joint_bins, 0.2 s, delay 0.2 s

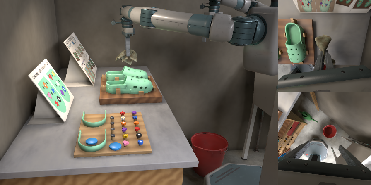R joints 99 33 -78 116 -76 102 -95, 507 -124 248, 0 0 -100, 0 -100 0, 128. L joints 96 28 -95 48 -84 92 -92, 791 328 158, -1 0 -100, 92 -38 -1, 8. Torso joints 650. Base. Camera -582 1276 501, 75 -57 -34, -60 -80 0

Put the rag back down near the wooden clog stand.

128 128 128 128 128 128 128 255 119 127 127 127 126 118 128 9 128 128 128 128
